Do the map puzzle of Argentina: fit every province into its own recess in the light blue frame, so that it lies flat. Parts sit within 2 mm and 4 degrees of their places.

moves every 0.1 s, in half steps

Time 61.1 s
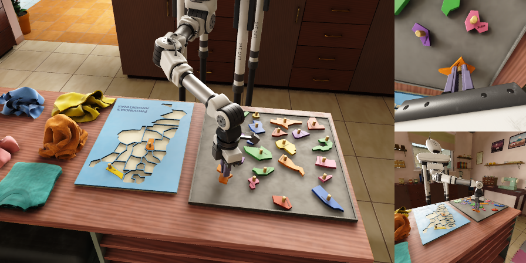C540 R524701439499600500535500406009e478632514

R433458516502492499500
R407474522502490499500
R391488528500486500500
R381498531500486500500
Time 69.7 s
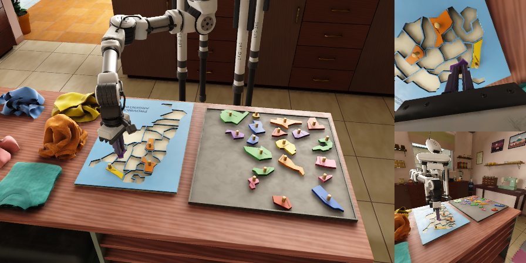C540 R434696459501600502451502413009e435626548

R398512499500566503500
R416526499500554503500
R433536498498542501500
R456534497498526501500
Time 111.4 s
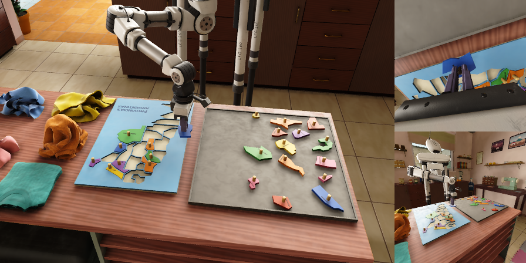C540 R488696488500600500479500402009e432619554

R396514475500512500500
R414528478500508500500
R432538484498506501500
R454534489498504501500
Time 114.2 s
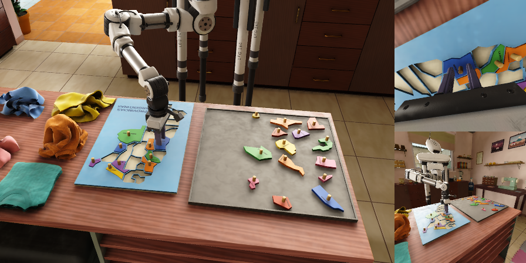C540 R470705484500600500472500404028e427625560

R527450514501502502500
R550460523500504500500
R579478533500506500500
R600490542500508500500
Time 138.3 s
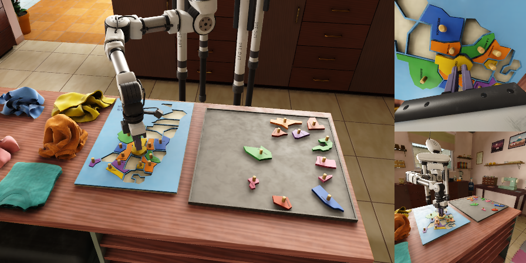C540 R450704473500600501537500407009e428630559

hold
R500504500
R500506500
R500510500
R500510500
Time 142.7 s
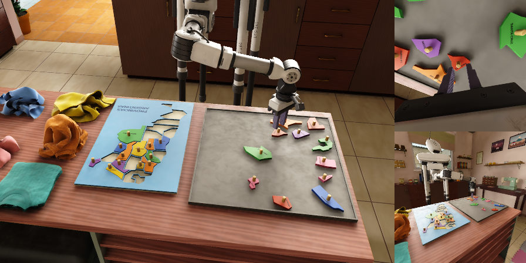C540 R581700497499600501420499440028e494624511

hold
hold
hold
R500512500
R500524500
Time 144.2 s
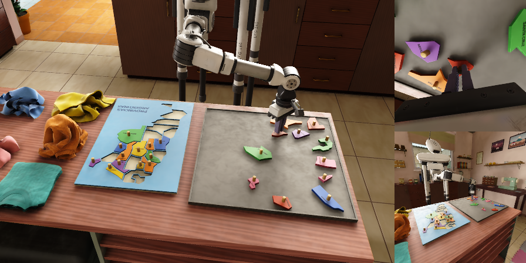C540 R582706497499600500420500440009e495627510

R479456494500506500500
R453448487500514500500
R428458482500520500500
R399474475502528499500
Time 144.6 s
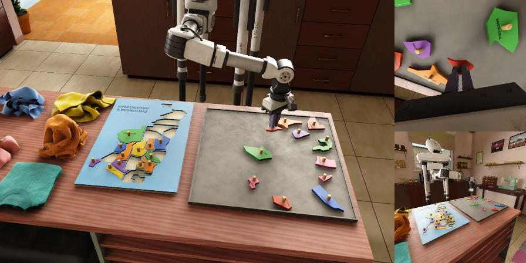C540 R573698495500600500415500447009e486622513

R379488470502534499500e397494536
R368498466500536500500
R368502466501536502500
R368500466501536502500
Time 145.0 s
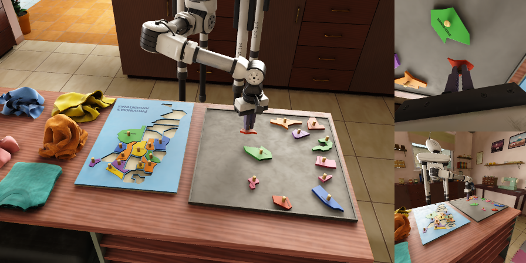C540 R547696489500600500405500470009e465620522

R368500466501538502500
R367500465498538501500
R367500465498536501500
R367500465500536500500
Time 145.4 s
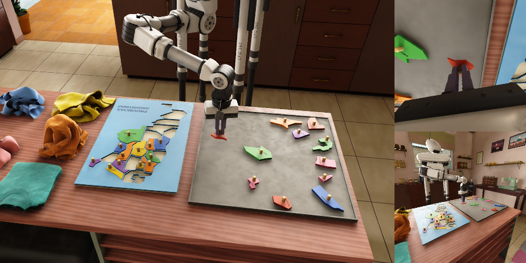C540 R520696482500600500400500496009e448619534

R368500466501536502500
R368500466501538502500
R368502466500536500500
R375506468500534500500
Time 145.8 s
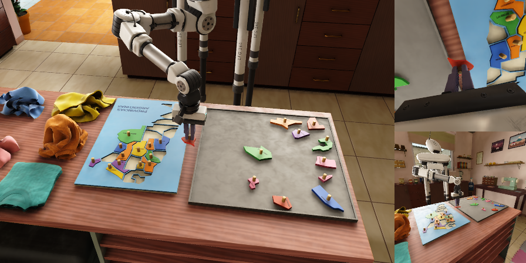C540 R493696475500600501402500522009e438619544

R388514471498532501500
R409526474500526503500
R428536482498520501500
R451534488500512500500
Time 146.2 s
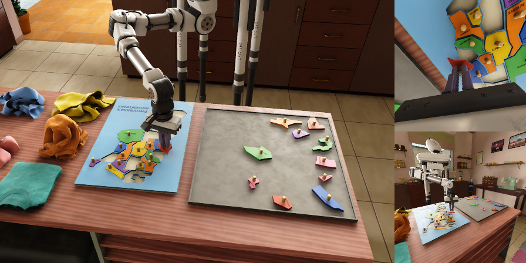C540 R475700471500600501408500539009e434622549

R471524493500508500500
R488512495
hold
hold
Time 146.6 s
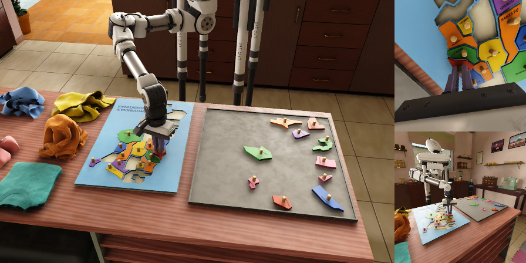C540 R469704469500600501410500543009e434624549

hold
R503502500
R503506500
R501510502
R500510500
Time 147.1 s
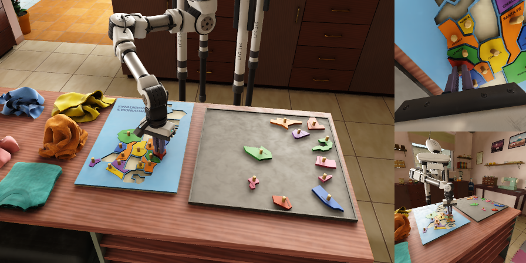C540 R469706469500600501410500543009e434625549

hold
R500502500
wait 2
R500504500
R500506500500500500519
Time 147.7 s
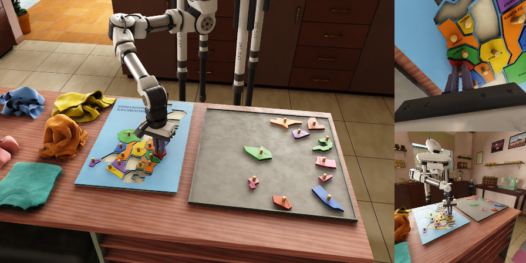C540 R469706469500600501410500543009e434625549

hold
R500502500
hold
hold
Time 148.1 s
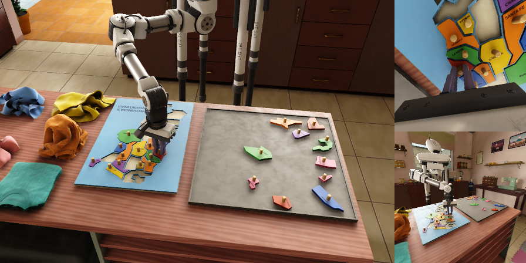C540 R469707469500600501410500543021e434626549

hold
hold
hold
R503478500
R510456502
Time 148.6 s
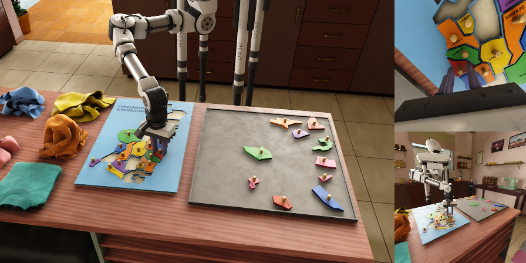C540 R470706469500600501410500543028e434625549

R529450510498498501500
R553460521500496500500
R580478530500492500500
R602490538500490500500
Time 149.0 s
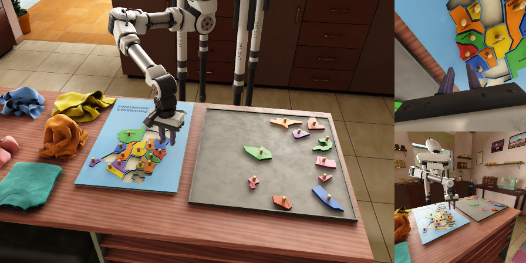C540 R479698473500600500409500541028e435619549

R614498541500490500500
R618500542502492499500
R619502544502490499500e532500460
R619500544500490500500e537502457
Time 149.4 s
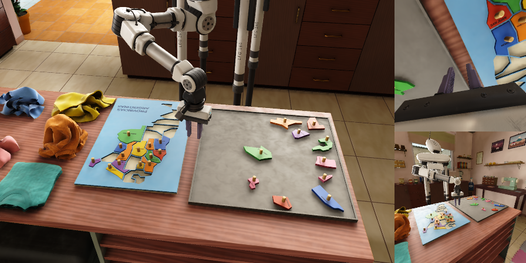C540 R500697480500600500407500536028e441617542

R619500544500490500500
R619500544500490500500
R618500542502490499500
R617500544502490499500
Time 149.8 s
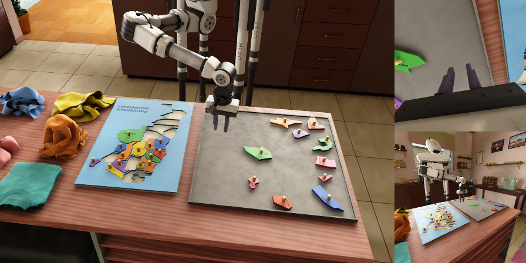C540 R525698489499600500404499529028e451617532

R618500545502490499500
R619500544499490498500
R618500542499490498500
R618500542500490500500
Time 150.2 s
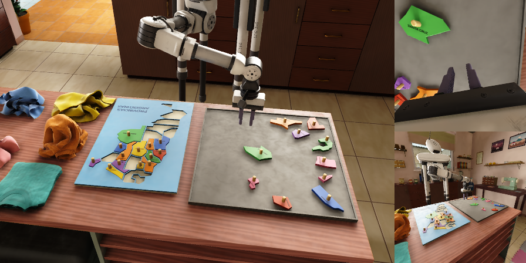C540 R552697499500600500402500521028e467617521

R618500542500490500500
R618500542500490500500
R610500542500492500500
R600502536502492499500
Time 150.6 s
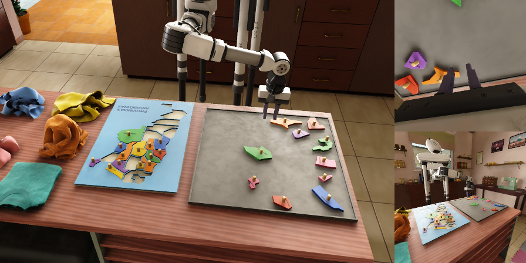C540 R576697508499600500401499514028e489618513

R581506529500494497500
R563512523499494498500
R541512515
R526512510500498500500
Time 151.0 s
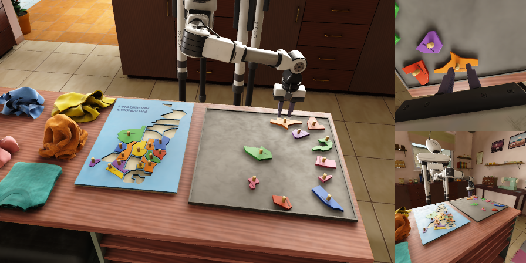C540 R590699513499600500401499510028e503620510

R511508504
R504504502
hold
hold
R500512500
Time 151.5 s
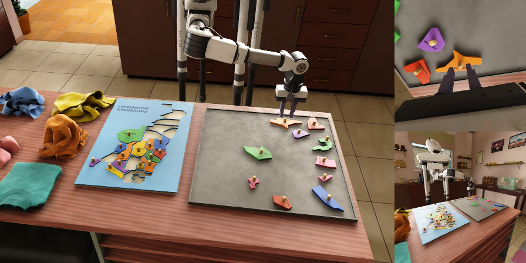C540 R592701513499600500401499510028e504621510

R500524500
R499530498
R499524498500500500472
R500516500
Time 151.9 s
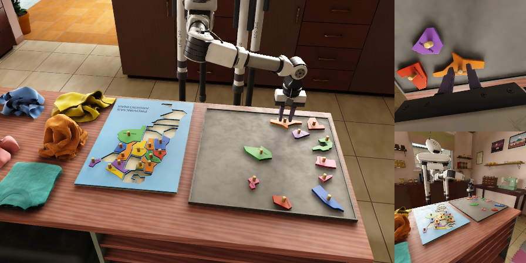C540 R592706513499600500401499510028e505624510

hold
R502502499
hold
hold
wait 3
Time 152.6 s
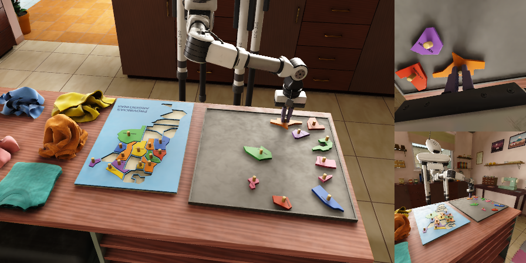C540 R592706513499600500401499510009e505624510

R493478501
R479456499
R453448497500498500500
R427458496
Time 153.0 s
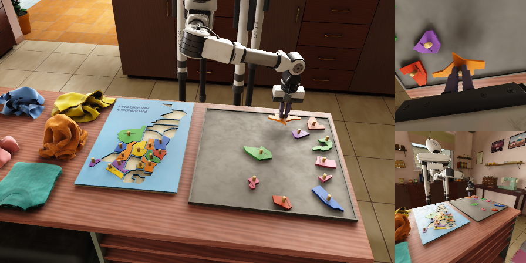C540 R587699513500600500400500510009e500620511

R400476495500496500500
R381488494
R370498493501496502500
R369500492501496502500
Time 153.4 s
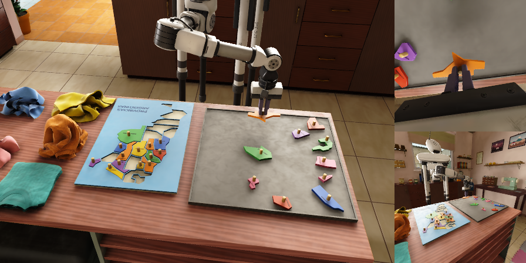C540 R568696512500600499400500508009e477616517

R370500493501496502500e378498559
R370500493500496500500
R370500493500496500500
R369500492501496502500
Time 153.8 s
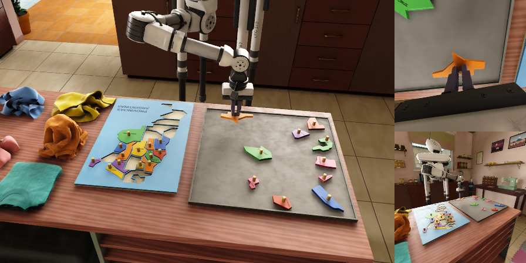C540 R537696510500600500400500504009e452615531

R370500491501496502500
R370500491501496502500
R369500492498496501500
R370500493498496501500
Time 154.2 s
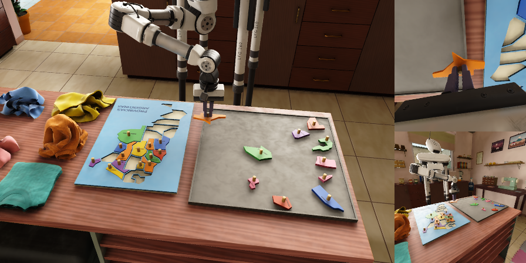C540 R510696509500600500400500501009e434614552

R370500493500496500500
R371502492501496502500
R379506491501496502500
R390514492498496501500
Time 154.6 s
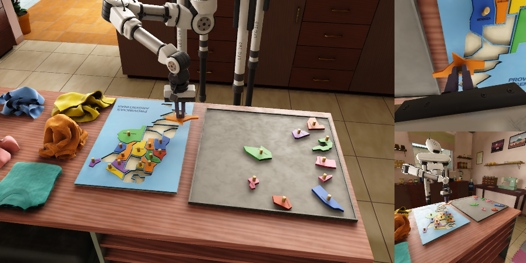C540 R487696508500600501400500499009e425614571

R410526494
R429536496500498500500
R453534497
R470524499
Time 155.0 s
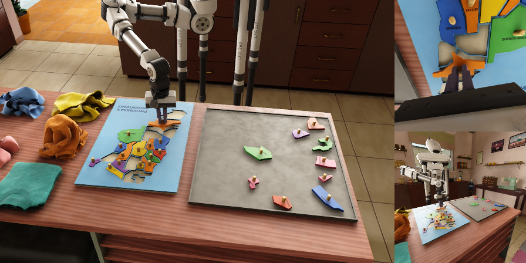C540 R469703507500600501400500497009e422618580

R487512497
R497504500
hold
hold
R500502500
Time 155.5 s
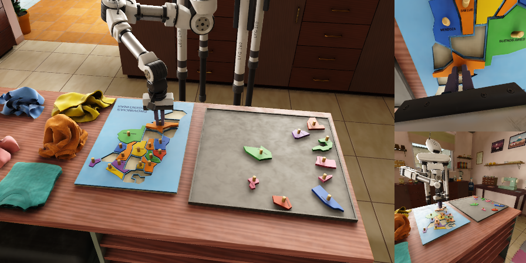C540 R467704507500600500400500497009e422619580

R500506500
R500510500
R500510500
hold
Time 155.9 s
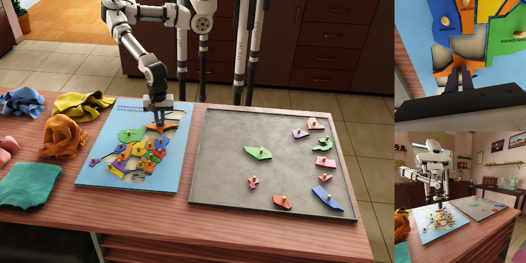C540 R467706507500600500400500497009e422620580

hold
hold
R500504500
R500506500500498500519
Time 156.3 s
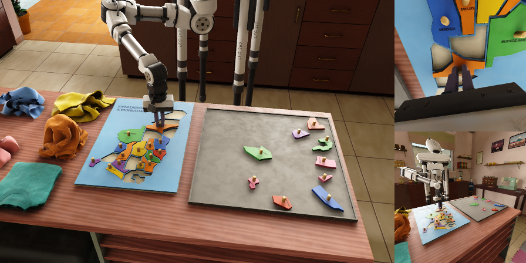C540 R467707507500600500400500497009e422620580

hold
R500502500
hold
hold
hold
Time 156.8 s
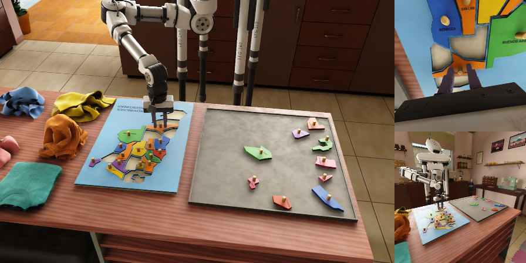C540 R467707507500600500400500496028e421620579

R501478502
R506458501
R522450498
R546460496e507484481
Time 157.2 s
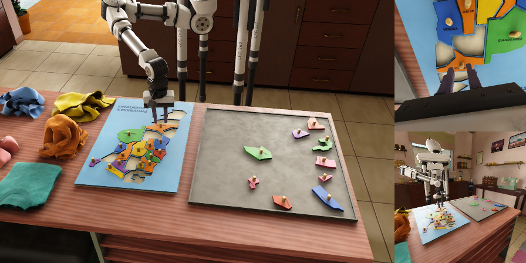C540 R469701507500600500400500496028e422617580

R577476493e516494450
R603492493500498500500
R622500490
R629500489500496500500
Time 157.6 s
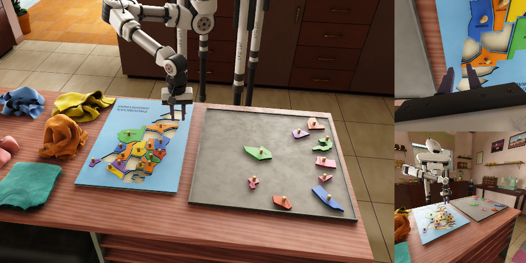C540 R488698505500600500400500495028e426616567

R634500490
R634500490500498500500
R634500490500498500500
R632500490
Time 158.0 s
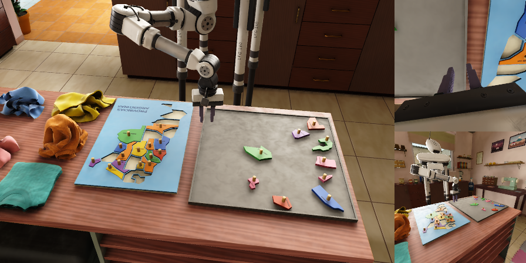C540 R516697503499600500400499493028e440616544

R632500490500496497500
R632500490
R634500490500496500500
R634500490
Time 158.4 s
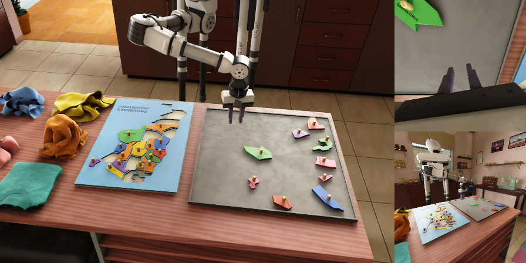C540 R543697500499600501400499491028e459617525

R634500490499498498500
R632500490499498498500
R632500490
R632500490500496500500
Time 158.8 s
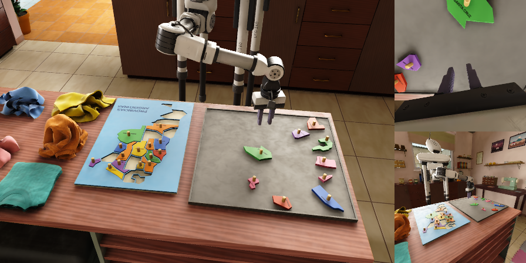C540 R571698498499600500401499490028e484620514

R624500490
R613500489499498498500
R593506490
R572510493499498498500
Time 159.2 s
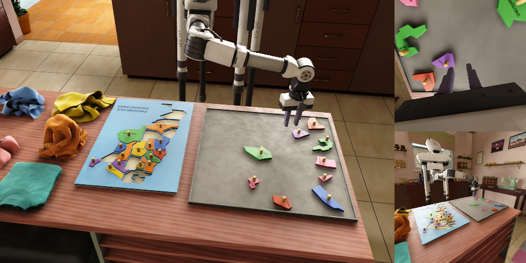C540 R594698496499600501401499488028e507623510

R547514495
R529512497
hold
R503502500
